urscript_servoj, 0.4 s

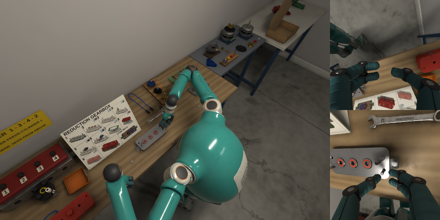R joints 103 69 -63 144 -89 78 23, 335 -92 66, 7 23 -97, -25 -94 -24, 16, tips 0 -17 146, 12 16 146, -12 16 147. L joints 135 125 -82 131 -62 106 89, 297 398 199, -1 0 -100, 62 78 -1, 22, tips 0 20 129, 12 -19 130, -12 -19 130. Torso joints 385. Base. Camera 10 514 1195, 28 -52 -81, -87 -50 2
servoj([1.7931, 1.2097, -1.1076, 2.5047, -1.5554, 1.3612, 0.4098]) # right
rq_move(223) # right
set_thumb([0.000, -0.017, 0.146]) # right
set_index([0.012, 0.016, 0.146]) # right
set_middle([-0.012, 0.016, 0.147]) # right
servoj([2.3551, 2.1884, -1.4268, 2.2809, -1.0885, 1.8432, 1.5476]) # left
rq_move(211) # left
set_thumb([0.000, 0.020, 0.129]) # left
set_index([0.012, -0.019, 0.130]) # left
set_middle([-0.012, -0.019, 0.130]) # left
set_torso([0.385])
set_base([0.000, 0.000, 0.0000])

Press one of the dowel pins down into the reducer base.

servoj([1.4637, 1.1266, -0.7797, 2.5118, -1.6309, 1.5447, 0.3689]) # right
set_thumb([0.000, -0.018, 0.146]) # right
set_middle([-0.012, 0.015, 0.147]) # right
servoj([2.3534, 2.1881, -1.4288, 2.2813, -1.0904, 1.8415, 1.5467]) # left
rq_move(210) # left
set_middle([-0.012, -0.018, 0.130]) # left
set_base([0.000, 0.000, -0.0002])
